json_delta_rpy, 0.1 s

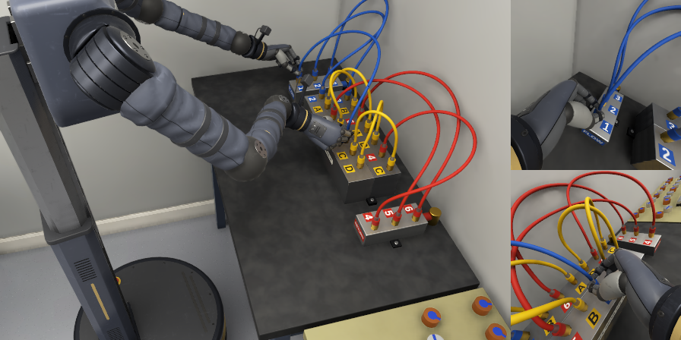R 655 -86 984, 80 22 -56, 24 -97 -4, 1, tips 17 35 124, 17 57 124, 6 45 64, -10 43 57, -22 41 51. L 695 276 945, 45 -63 -63, -82 -57 -2, 0, tips 17 -36 124, 17 -58 126, 7 -45 64, -10 -42 57, -22 -41 52. Base. Camera 9 -914 1888, 28 63 -72, 91 -41 0

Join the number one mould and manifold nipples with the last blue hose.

{"right": {"position": {"x": -6.9, "y": -1.8, "z": 6.2}, "grip": 0.09, "thumb": {"thumb_x": -0.4, "thumb_y": -2.8, "thumb_z": 0.1}, "index": {"index_x": -0.7, "index_y": 3.5, "index_z": 0.6}, "middle": {"middle_x": 0.0, "middle_y": -0.2, "middle_z": 2.3}, "little": {"little_x": 0.1, "little_y": -0.6, "little_z": 1.4}}, "left": {"position": {"x": -3.9, "y": 5.9, "z": 6.4}, "grip": 0.08, "thumb": {"thumb_x": -0.2, "thumb_y": 4.7, "thumb_z": 0.4}, "index": {"index_x": -0.8, "index_y": -4.1, "index_z": 0.5}, "middle": {"middle_x": 0.0, "middle_y": -0.5, "middle_z": 1.7}, "ring": {"ring_x": 0.0, "ring_y": -0.3, "ring_z": 2.2}, "little": {"little_x": 0.1, "little_y": 1.0, "little_z": 2.1}}}
